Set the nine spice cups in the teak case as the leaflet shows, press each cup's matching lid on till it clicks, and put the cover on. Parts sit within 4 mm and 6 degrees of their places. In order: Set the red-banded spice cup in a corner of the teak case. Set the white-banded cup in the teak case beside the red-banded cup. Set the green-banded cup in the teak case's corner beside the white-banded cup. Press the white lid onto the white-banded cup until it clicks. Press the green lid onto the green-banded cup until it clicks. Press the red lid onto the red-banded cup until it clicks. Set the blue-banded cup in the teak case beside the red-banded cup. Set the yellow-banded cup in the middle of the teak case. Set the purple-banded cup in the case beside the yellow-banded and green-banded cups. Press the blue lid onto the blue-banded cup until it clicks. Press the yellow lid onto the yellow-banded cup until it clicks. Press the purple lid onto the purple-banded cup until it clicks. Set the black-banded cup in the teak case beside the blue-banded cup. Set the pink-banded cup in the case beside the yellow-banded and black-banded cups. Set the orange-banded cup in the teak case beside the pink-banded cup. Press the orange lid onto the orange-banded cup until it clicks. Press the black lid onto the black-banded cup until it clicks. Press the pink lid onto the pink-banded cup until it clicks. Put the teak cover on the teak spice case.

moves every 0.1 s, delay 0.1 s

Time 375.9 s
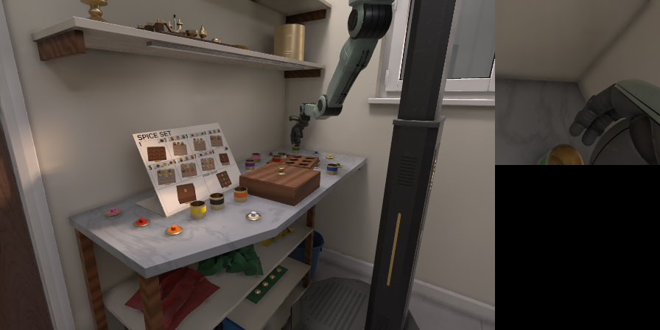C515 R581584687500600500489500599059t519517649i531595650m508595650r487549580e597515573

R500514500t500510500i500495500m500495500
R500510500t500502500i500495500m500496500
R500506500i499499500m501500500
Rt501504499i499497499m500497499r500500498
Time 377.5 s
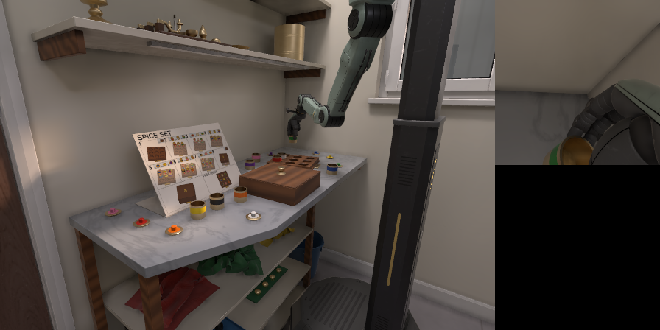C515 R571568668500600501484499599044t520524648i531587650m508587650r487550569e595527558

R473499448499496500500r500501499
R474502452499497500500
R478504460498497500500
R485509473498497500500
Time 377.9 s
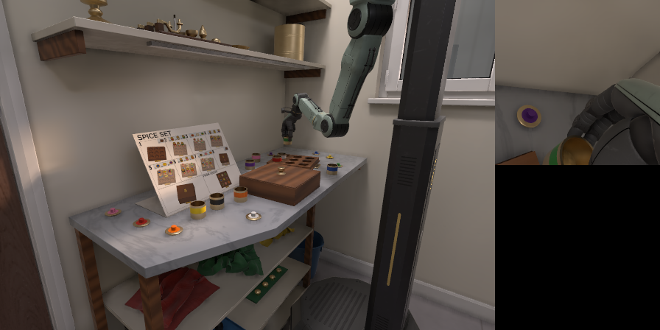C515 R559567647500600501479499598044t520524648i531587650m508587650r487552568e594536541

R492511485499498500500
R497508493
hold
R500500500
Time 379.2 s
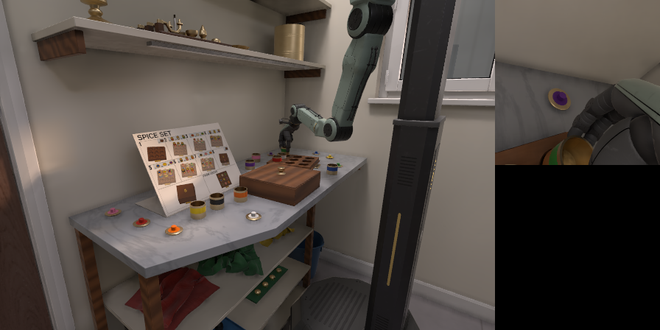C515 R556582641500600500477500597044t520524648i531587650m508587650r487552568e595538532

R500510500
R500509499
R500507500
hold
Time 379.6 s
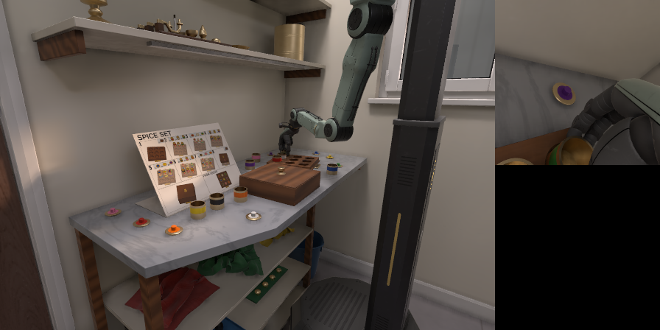C515 R556587641500600500477500597044t518523649i531586650m508587650r487552568e595539531

Rt502511498i499496499
hold
hold
Rt501507499i500497499m500497499
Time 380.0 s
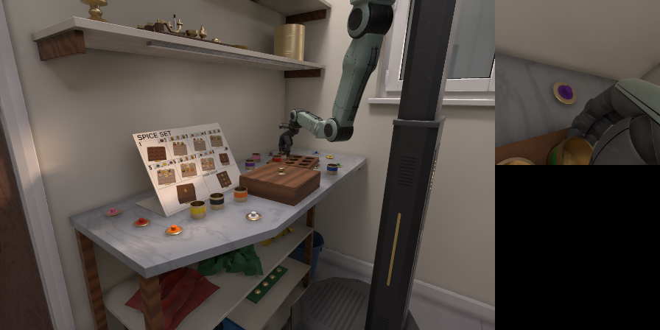C515 R556588641500600500477500597044t518523648i531586650m508587650r487552568e595539531

R500501500t500501500i500499500m500499500
R500500500t499499500i500500501m500501500
R500497500i500501500
R500486500500499500500t500499500i500501500m500501500
R499476499500498500500t500499500i500501500m500501500
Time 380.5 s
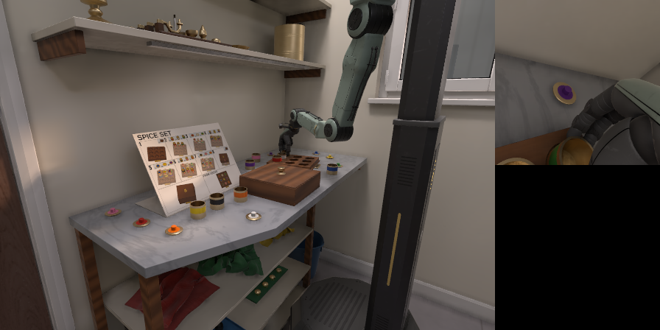C515 R556587641500600500477500597047t518522649i531587651m508588650r487552568e595539531

R496476491500494500500t500496500i500504500m500504500
R492481479500491500500t501494500i499507500m500506500r500498505
R486484463499489500500t501497500r500499506
R481485450499488500500r500499506
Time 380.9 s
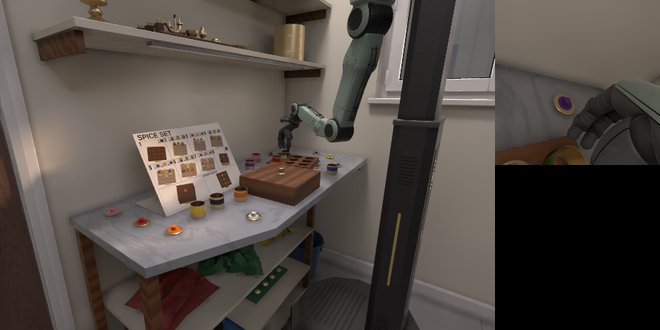C515 R554578636500600500469500595054t518518649i531591650m508592650r487551568e595539529

R478486443499487500500r500499506
R477487441499486500500r500499506
R477488441499485500500r500499505
R477489441499483500500
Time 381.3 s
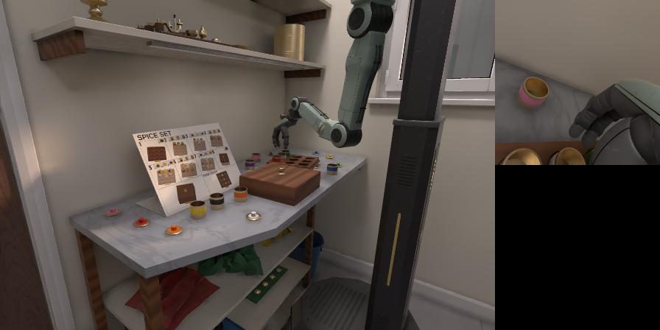C515 R545571613500600501451500587059t519517649i531595650m508595650r487549577e599542515

R476490440499481500500
R476492439498479501500
R477494440498477501500
R476495440499475500500
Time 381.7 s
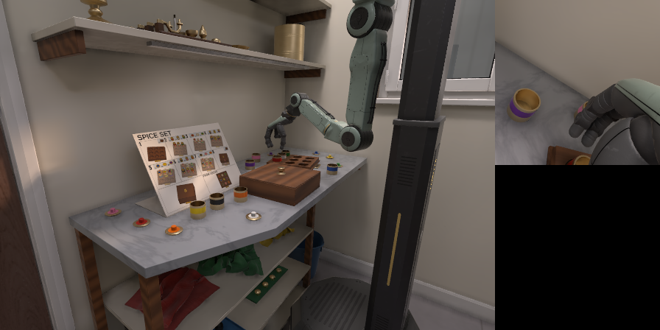C515 R533566583500600501426500567059t519517649i531595650m508595650r487549580e606543502

R476496440499473500500
R476498439498471500500
R477499439498471500500
R478500438498472501500
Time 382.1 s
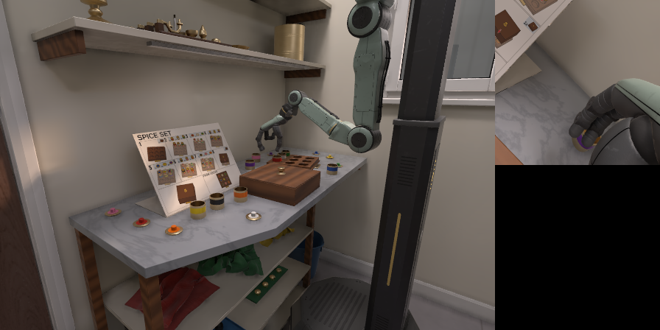C515 R524565561501600501407500537059t519517649i531595650m508595650r487549580e609543499

R479500438498475501500
R482500438498477500500
R484501438498481500500
R486502439498484501500
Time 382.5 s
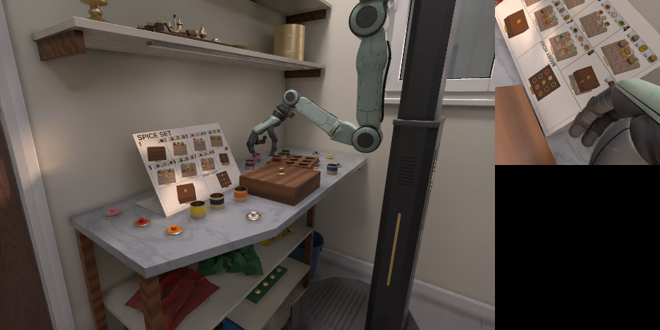C515 R515564534501600501400501499059t519517649i531595650m508595650r487549580e612542499

R488502441498487501500
R490502443499490501500
R491503444499492501500
R492503445498494500500
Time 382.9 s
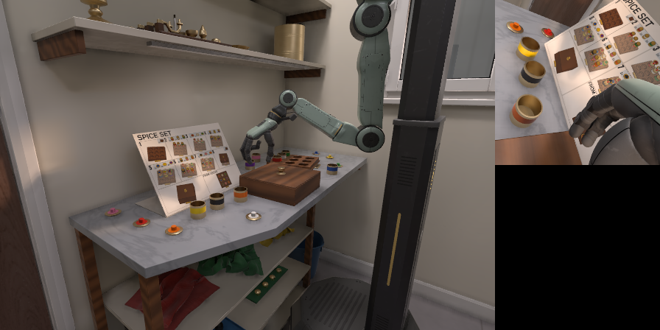C515 R509565508501600501402501479059t519517649i531595650m508595650r487549580e614542502

R493503446498495500500
R494505446499496501500
R494506445499497501500
R494509444498497500500
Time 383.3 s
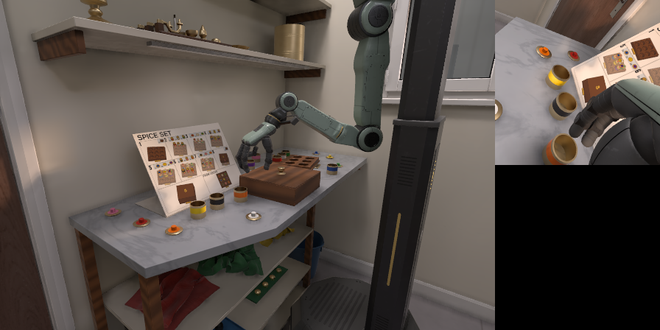C515 R506567484501600501404501472059t519517649i531595650m508595650r487549580e612542505

R494513442498497500500
R495521444499497500500
R495529449499496501500
R497532464
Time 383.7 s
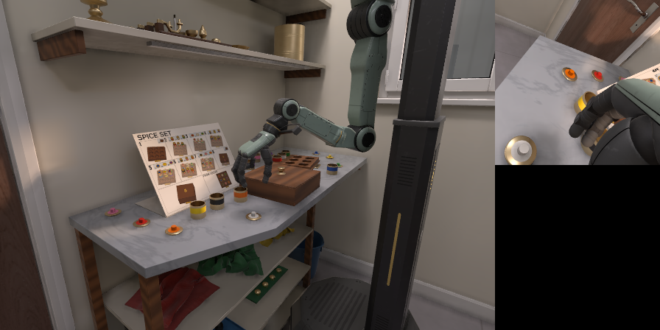C515 R504573460501600501405501468059t519517649i531595650m508595650r487549580e605543505

R499529482498498500500
R499519494
R499508499
hold
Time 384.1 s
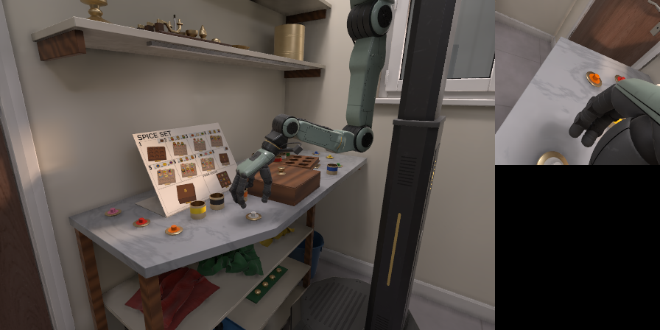C515 R502584450501600500407501464059t519517649i531595650m508595650r487549580e603543504

hold
R500502499500500501500t500501500i500499500m500499500
R500505499t500504500i500495500m500496500
R501507499t500508500i500492500m500492500
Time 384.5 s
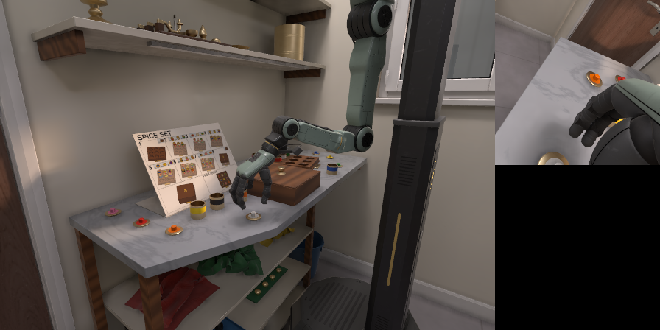C515 R502585449500600500407500464058t519518649i531595650m508595650r487549580e604543504

R501508499t500510500i500490500m500490500
R500508499t500511500m500489500
R500508500t500508500i500493500m500495500
R500508500t500503500i500495500m500496500
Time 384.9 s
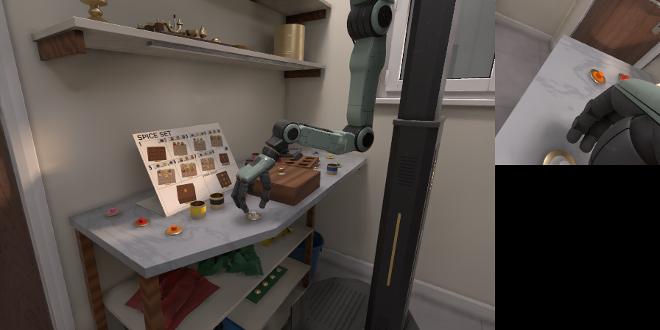C515 R502588449500600500407500464038t519527649i531585650m508584650r487549580e604543504

R500508500t500499500i500498500m500499500
R500507500t501503499i500497499m500497499r500500499
R500506501t500501500i500499500m500499500r500499500
R500505500i500498500
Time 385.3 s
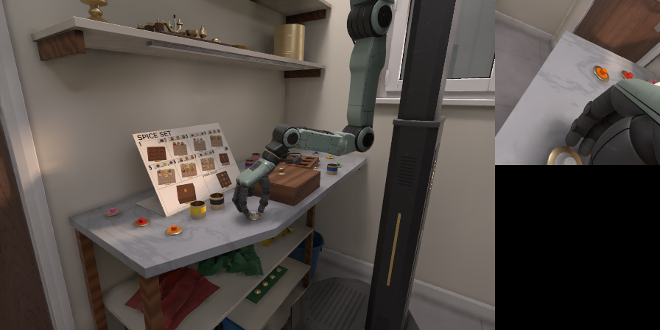C515 R503592449500600500407500464031t519531648i531580650m508580650r487549580e605543504

R500504500t500504499i500497499m500498499r500500499
Rt500501500i500500499m500500501r500501500
Ri500501500m500501500
R500501500m500501501r500500501
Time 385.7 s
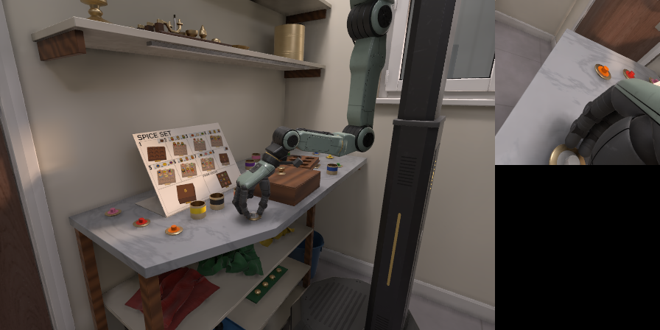C515 R502593449500600500407500464026t519533648i531578649m508579649r487549579e605543504

hold
Rm500502501
hold
Rt500503500i500497500m500498501
Rt500504500i500495500m500496500
Rt500505500i500495500
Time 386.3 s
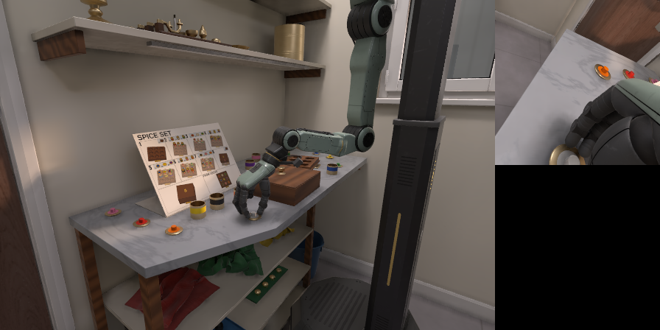C515 R502593449500600500407500464026t519533649i531578650m508578650r487549580e605543505

Rt500505500i500495500m500495500
Rt500506500i500494500m500496501
Rt500507499i500493499m500496500
Rt500508499i500491499m500495500
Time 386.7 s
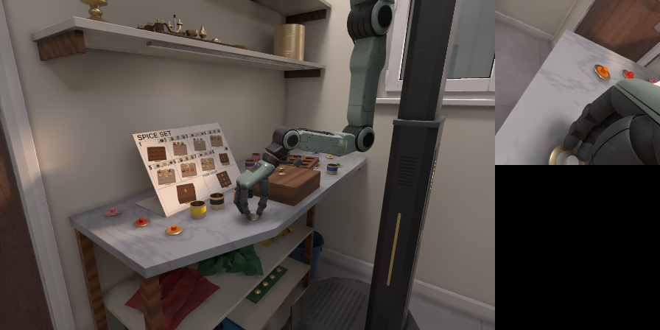C515 R502593449500600500407499464020t519535650i531575651m508572650r487549580e605543504

Rt500509499i499491499m500494500
Rt500501500i499492499m500495500
Ri500494500m500497500
Rt500504499i500498500m500498499
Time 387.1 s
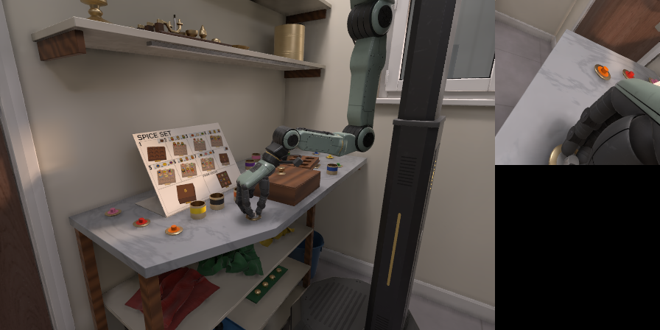C515 R502593449500600500407500464009t519539649i531567650m508568651r487549580e605543504

Rt501510498i499498499m500497498r500500498
Rt501514496i499498498m500495497r500500496
Rt501514496i499496498
R500496500500501500500i499495498m499494497r500500496
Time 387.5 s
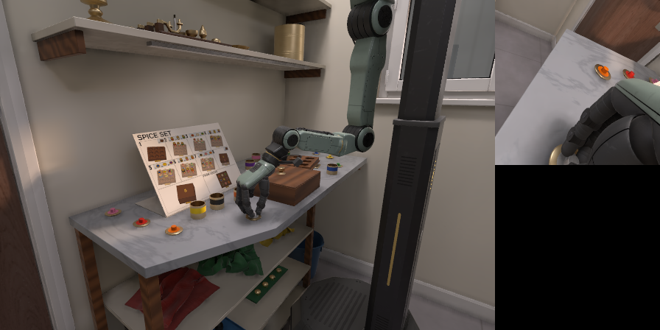C515 R503593449500600500407500464007t519541649i531566650m508567650r487549577e605543504

R500483500500504500500m499493497r500500497
R499474504500507500500r500500497
R500474512500510500500r500501497
R501476526500513500500
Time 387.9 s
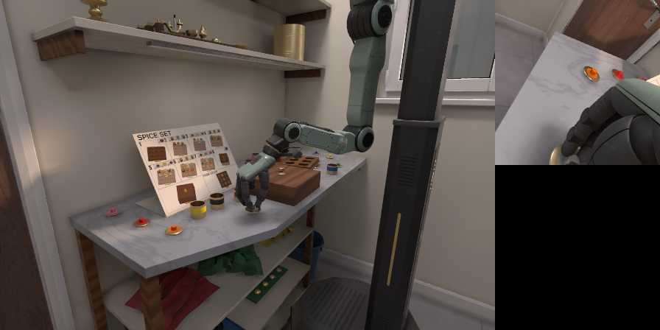C515 R502585451500600500404500472006t519541649i531566650m508567650r487549573e604543504

R502476542501516500500r500501497
R502476553501518500500
R502477558500519499500r500501497
R502478560500518499500
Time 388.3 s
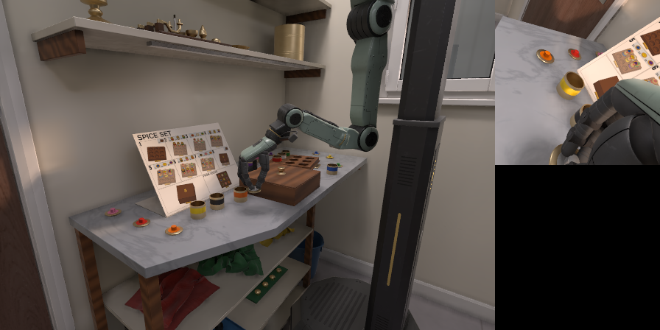C515 R503575470500600499400500496006t519541649i531566650m508567650r487550570e609543506

R503480561501518500500
R503482561502517500500i499495498m500494498r500501499
R505483562502516499500
R506485562502514499500
